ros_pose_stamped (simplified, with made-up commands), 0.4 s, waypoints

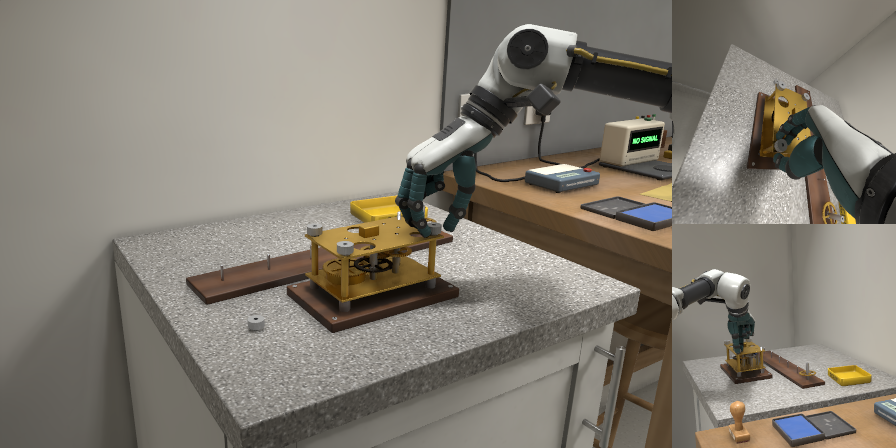R 435 -410 974, -1 -1 -100, 79 61 -1, 20, tips 13 31 123, 24 66 126, 6 65 125, -10 41 56, -22 41 51. Base. Camera 198 306 1227, 45 -83 -32, -88 -48 0
pose: {position: {x: 0.4355, y: -0.4098, z: 0.9739}, orientation: {x: -0.440, y: -0.898, z: 0.005, w: 0.002}}
gripper: {position: 0.0200}
thumb: {thumb_x: 0.0135, thumb_y: 0.0306, thumb_z: 0.1233}
index: {index_x: 0.0244, index_y: 0.0659, index_z: 0.1255}
middle: {middle_x: 0.0064, middle_y: 0.0653, middle_z: 0.1248}
ring: {ring_x: -0.0100, ring_y: 0.0410, ring_z: 0.0561}
little: {little_x: -0.0222, little_y: 0.0406, little_z: 0.0507}
base: {forward: 0.0000, left: 0.0000, turn_left: 0.000}

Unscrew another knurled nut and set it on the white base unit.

pose: {position: {x: 0.4358, y: -0.4076, z: 0.9747}, orientation: {x: -0.724, y: -0.690, z: -0.002, w: 0.000}}
gripper: {position: 0.0188}
thumb: {thumb_x: 0.0136, thumb_y: 0.0304, thumb_z: 0.1230}
index: {index_x: 0.0249, index_y: 0.0658, index_z: 0.1254}
middle: {middle_x: 0.0064, middle_y: 0.0632, middle_z: 0.1244}
little: {little_x: -0.0212, little_y: 0.0407, little_z: 0.0510}
base: {forward: 0.0001, left: 0.0000, turn_left: 0.000}
